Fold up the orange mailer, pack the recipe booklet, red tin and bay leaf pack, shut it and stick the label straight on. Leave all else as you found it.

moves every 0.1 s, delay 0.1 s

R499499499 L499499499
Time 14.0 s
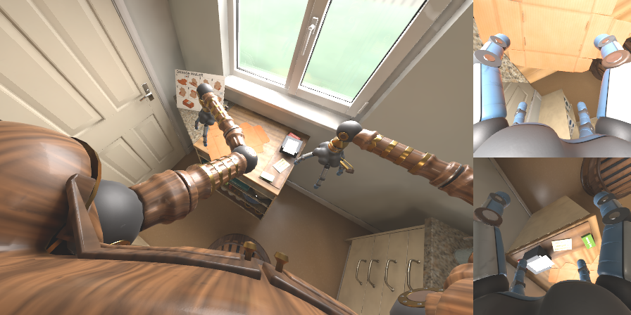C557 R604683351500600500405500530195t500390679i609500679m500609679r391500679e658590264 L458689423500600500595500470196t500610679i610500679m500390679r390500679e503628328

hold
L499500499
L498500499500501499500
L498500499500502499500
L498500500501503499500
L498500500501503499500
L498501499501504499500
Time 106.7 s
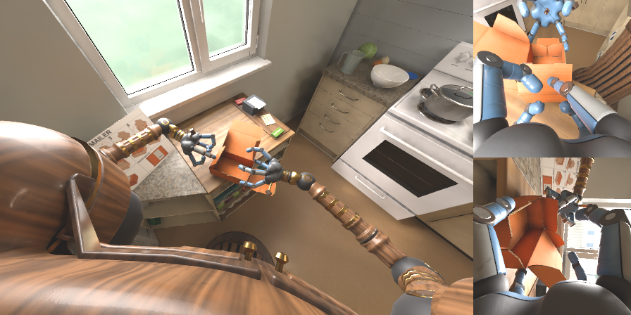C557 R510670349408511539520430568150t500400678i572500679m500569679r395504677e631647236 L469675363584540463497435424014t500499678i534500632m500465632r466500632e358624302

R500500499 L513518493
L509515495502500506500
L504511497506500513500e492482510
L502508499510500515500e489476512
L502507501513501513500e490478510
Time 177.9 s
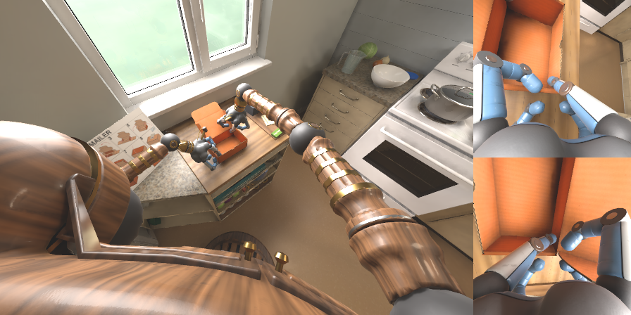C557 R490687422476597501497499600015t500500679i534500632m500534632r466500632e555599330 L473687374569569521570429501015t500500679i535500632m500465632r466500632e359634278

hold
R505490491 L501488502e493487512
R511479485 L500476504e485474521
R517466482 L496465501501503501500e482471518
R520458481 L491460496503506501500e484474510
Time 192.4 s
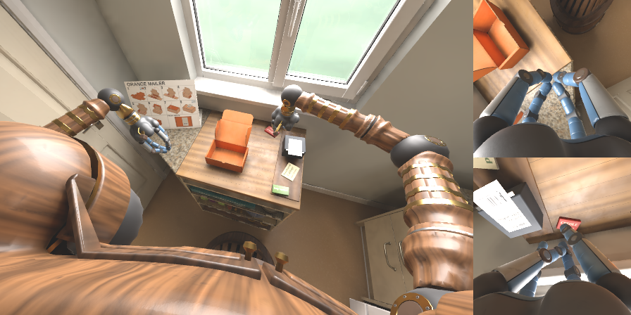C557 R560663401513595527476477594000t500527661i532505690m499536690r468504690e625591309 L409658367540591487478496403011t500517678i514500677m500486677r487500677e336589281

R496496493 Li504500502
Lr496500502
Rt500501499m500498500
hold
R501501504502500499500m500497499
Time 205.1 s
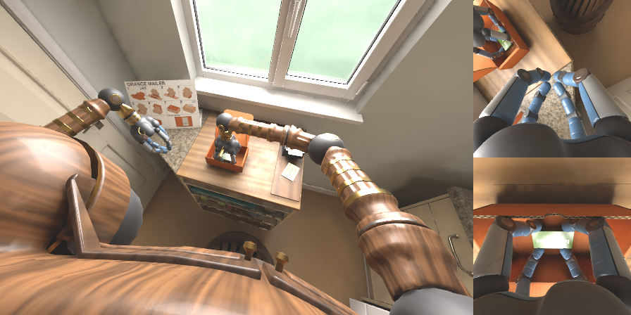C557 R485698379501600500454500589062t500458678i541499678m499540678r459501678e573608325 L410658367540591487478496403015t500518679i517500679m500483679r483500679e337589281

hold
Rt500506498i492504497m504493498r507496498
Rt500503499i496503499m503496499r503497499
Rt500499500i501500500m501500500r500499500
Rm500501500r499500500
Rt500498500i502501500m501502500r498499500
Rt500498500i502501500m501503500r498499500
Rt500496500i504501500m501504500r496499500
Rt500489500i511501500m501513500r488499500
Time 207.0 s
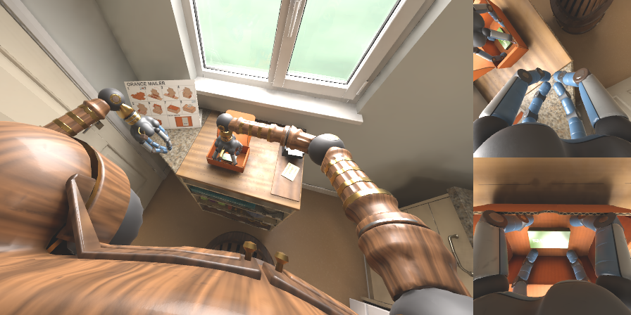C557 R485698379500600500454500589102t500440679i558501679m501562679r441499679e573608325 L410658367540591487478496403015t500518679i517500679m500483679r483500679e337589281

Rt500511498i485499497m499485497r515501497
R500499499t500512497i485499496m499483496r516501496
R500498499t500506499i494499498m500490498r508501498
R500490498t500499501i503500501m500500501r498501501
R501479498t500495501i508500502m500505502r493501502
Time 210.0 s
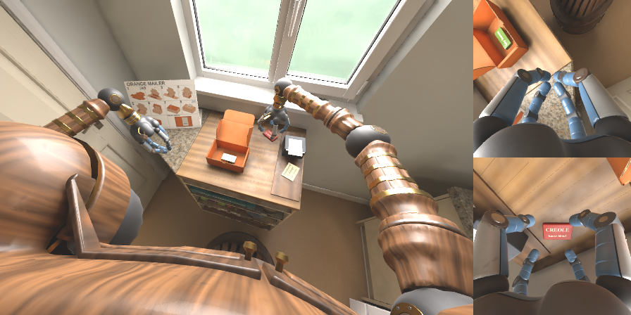C557 R552680416500600499510501599097t500442679i558500679m500558679r442500679e599596322 L410658366540591487478496403015t500518679i517500679m500483679r483500679e336589281

hold
R500500499
hold
R500501500
R502508503
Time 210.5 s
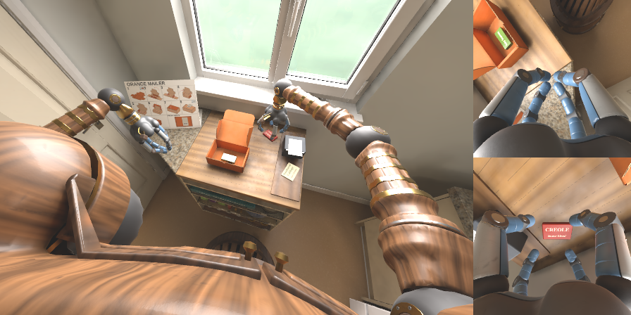C557 R552681416500600500510500600097t500442679i558500679m500558679r442500679e598596323 L410658367540591487478496403015t500518679i517500679m500483679r483500679e336589281

R503516507500501500500
R504522510
R504524512
R504523509
R503521505
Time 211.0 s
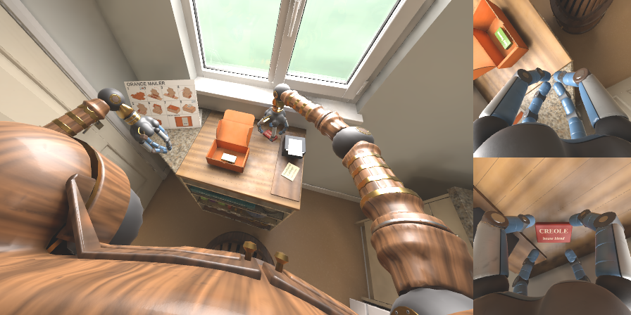C557 R554692422500600499511501599097t500442679i558500679m500558679r442500679e588600325 L410658366540591487478496403015t500518679i517500679m500483679r483500679e336589281

R502518501
R501513499501500500500
R501506498
hold
hold
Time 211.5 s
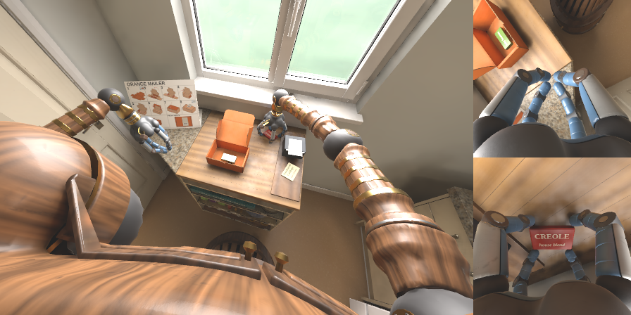C557 R554699423500600500511500599097t500442679i558500679m500558679r442500679e584603325 L410658367540591487478496403015t500518679i517500679m500483679r483500679e336589281

Rt500503500i497500500m500496500r503500500
Rt500508500i491500500m500491500r509500500
Rt500512500i488500500m500488500r512500500
Rt500511500i488500500m500488500r512500500
Rt500504500i497500500m500497500r503500500
Rt500501499i497501499m501495498r505499498
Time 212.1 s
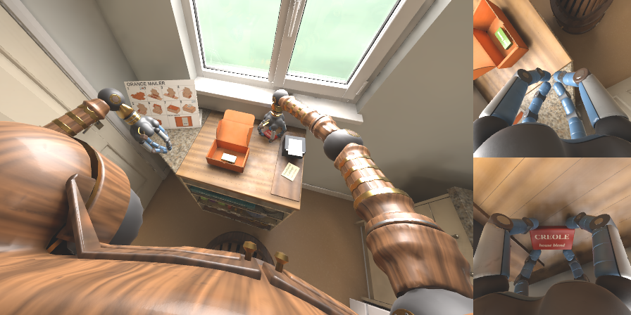C557 R554699423500600500511500599079t500451679i549499679m499550680r450501680e584603325 L410658367540591487478496403015t500518679i517500679m500483679r483500679e336589281

Rt500504498i493501497m501491496r510499496
Rt500507497i489502496m501488496r512498496
Ri490502497
Rm502491498r509496498
R500496498m503491498
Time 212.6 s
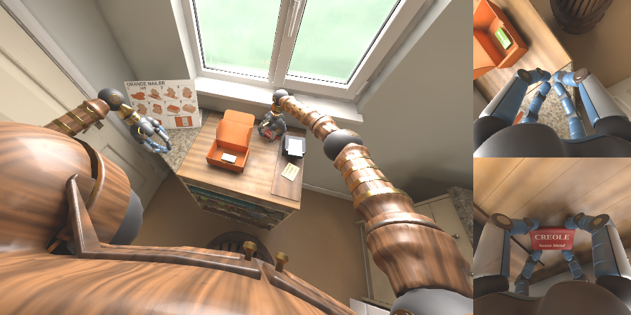C557 R554699423500600500511500599077t500451678i548499678m498548678r452502678e584603325 L410658366540591487478496403015t500518679i517500679m500483679r483500679e336589281

R500489499i491503498
R500480497r509495497e505490503
R499471490e518488500
R498463483e526488497
R497457482e524486497
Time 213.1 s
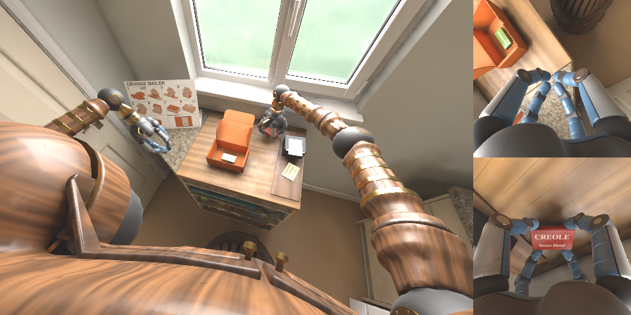C557 R553687419500600500511499599077t500451678i548499678m498548678r452501678e594598323 L410658366540591487478496403015t500518679i517500679m500483679r483500679e336589281

R496453483499499501500i491504497m504492497r508494497e519484498
R492459478499497501500e518487497
R489470470499494500500e519493494
R486484460499491500500e520502490
R483494453499490500500i492505497m505492498r509494498e519507488
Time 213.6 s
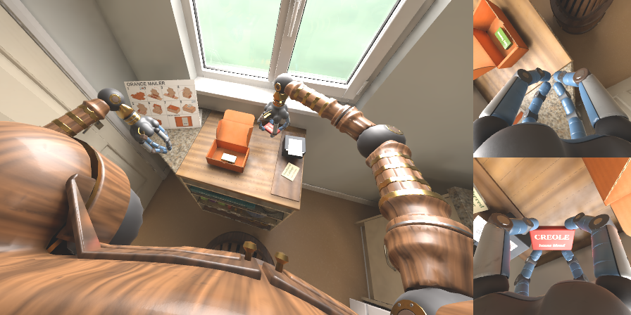C557 R548669405500600501502499600077t500451678i548499678m498548678r452501678e608594319 L410658367540591487478496403015t500518679i517500679m500483679r483500679e336589281

R482499450499489501500e517508488
R481500449498489501500e514508489
R481500450498489500500m506492498r509493498e511509490
R481500450499489500500e509507492
R480500451499489500500e507506493
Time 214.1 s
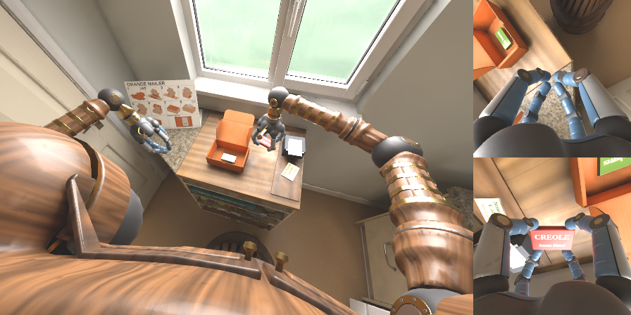C557 R537669379500600501482499598077t500451678i548499678m499548678r452501678e618598312 L410658367540591487478496403015t500518679i517500679m500483679r483500679e336589281

R477499453498488500500e501506497
R469499462498488501500e490505505
R460500475499489501500e478502513
R453500492499490500500e465499521
R451500507499492500500e456497525
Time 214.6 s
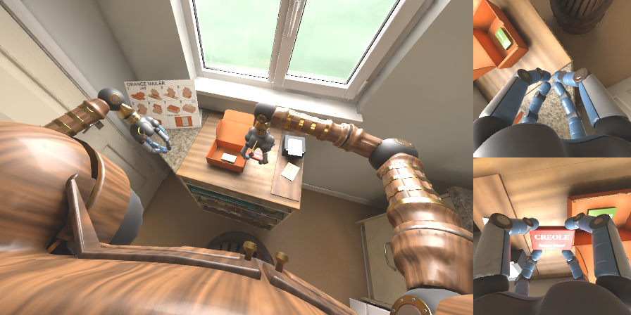C557 R518670364500600501462499592077t500451678i548499678m499548678r452501678e611600316 L409658367540591487478496403015t500518679i517500679m500483679r483500679e336589282

R451501516499494500500e453497524
R453502519500496501500i491506498m507492498e452497522
R455503519500498501500e452498518
R458505519e453498515
R465506516501499501500
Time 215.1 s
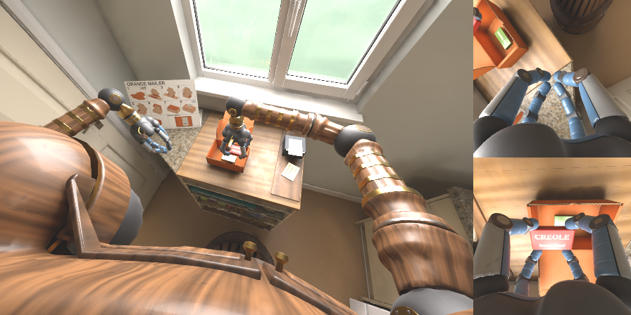C557 R493672374500600498456502590078t500451678i549499678m499548678r452501678e585597327 L410658367540591487478496403015t500518679i517500679m500483679r483500679e336589281

R474505513
R487502506
R497500501
hold
hold
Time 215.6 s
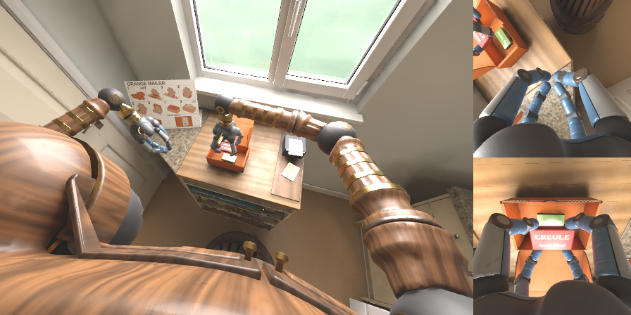C557 R486673378500600499455501589078t500451678i549499678m499548678r452501678e578597328 L410658367540591487478496403015t500518679i517500679m500483679r483500679e337589281

R501499498501500500500
hold
R501505499
R502515499
R503525498
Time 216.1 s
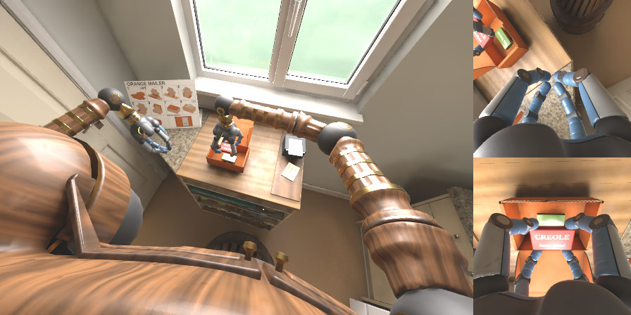C557 R486676378500600500455500589078t500451678i549499678m499548678r452501678e578599328 L410658367540591487478496403015t500518679i517500679m500483679r483500679e337589281

R503531498501500500500e495512496
R503530498
R502523499
R501518499
R500515499
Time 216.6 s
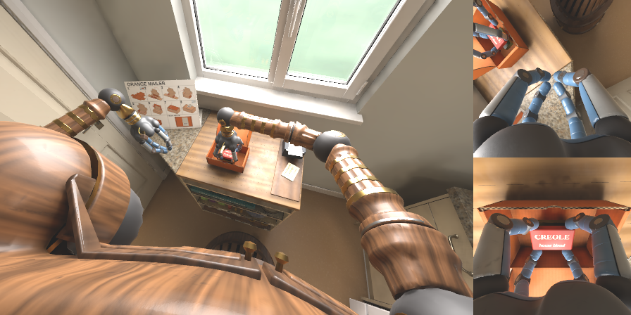C557 R487691378500600500455500589078t500451678i549499678m499548678r452501678e576606325 L410659367540591487478496403015t500518679i517500679m500483679r483500679e337589281

R501509499
R501503498
Ri491507498m507492498
hold
Ri491504498m504492498r508496498
Rt500503499i496503499m503496499r504497499
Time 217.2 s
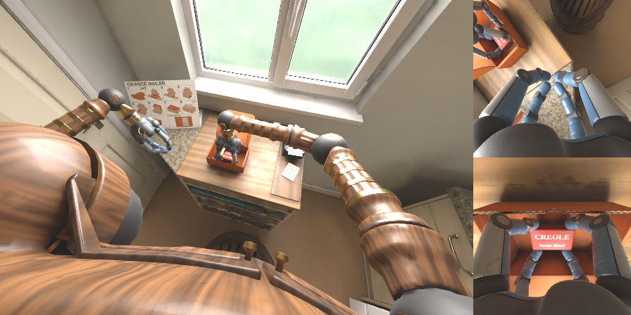C557 R487694378500600500455500589079t500450678i549498678m498549678r451502678e576608325 L410659367540591487478496403015t500518679i517500679m500483679r483500679e337589281

Rt500499500i500500499m501500500r500499500
Ri501500500m500501500r499499500
Rt500498500i502500500m500502500r498499500
Rt500498500i502501500m501503500r498499500
Rt500497500i504501500m501504500r497499500
Rt500494500i506501500m501507500r493499500
Rt500495500m501508500
Rt500497500m501508500r496499500
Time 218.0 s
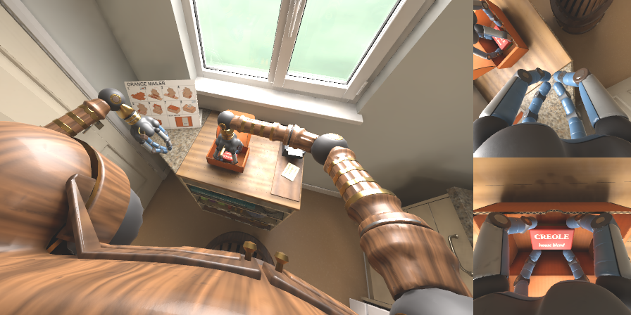C557 R487694378500600500455500589090t500444678i554499678m499554678r446501679e576608325 L410658367540591487478496403015t500518679i517500679m500483679r483500679e337589281

Rr498500500
R501498499i503500500m500505500
R501497499i503499501m499504501
R500489499i504499501
R500478499e500488505
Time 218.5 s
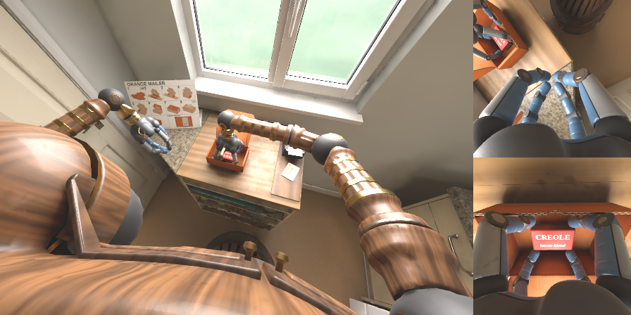C557 R487693378500600500455500589097t500443678i556501679m501559679r443500679e576607325 L410659367540591487478496403015t500518679i517500679m500483679r483500679e337589281

R502465498m499499500e504482507
R505454497i499500500m500497500e508479507
R516457490e518483503
R532467483e533489496
R543480478499499500500e542496490
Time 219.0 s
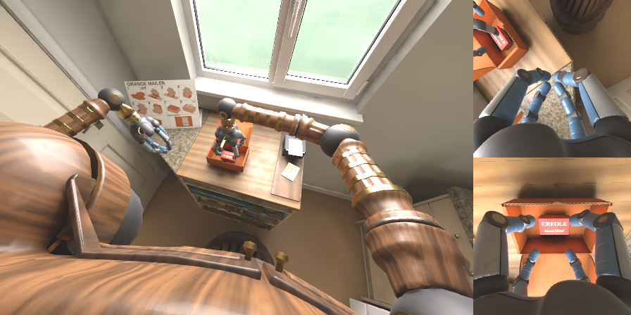C557 R492674375500600501455499589096t500443678i558500679m500558679r443500679e588598326 L410658367540591487478496403015t500518679i517500679m500483679r483500679e337589281

R549489476e545500485
R551494476499498500500e546502481
R551496477499497499500e545501479
R551498477499496499500e543500477
R551498477499496499500e543500474
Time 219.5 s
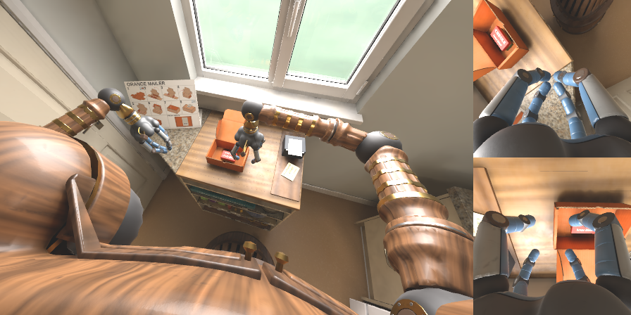C557 R517668364500600501451499587096t500443678i558500679m500558679r443500679e614598315 L410658367540591487478496403015t500518679i517500679m500483679r483500679e336589281

R552497477499496500500e543499471
R552497477499496500500e541498469
R548498479499496499500e536496471
R541498482499497499500e529496474
R528499488499498499500e518497483
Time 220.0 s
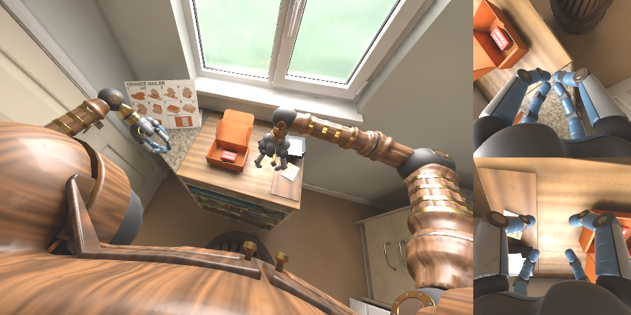C557 R543667352500600502445499583096t500443678i558500679m500558679r443500679e635597298 L409658367540591487478496403015t500518679i517500679m500483679r483500679e336589282

R512499494
R502500498
R500500500499500500500
hold
R501499498m500499500
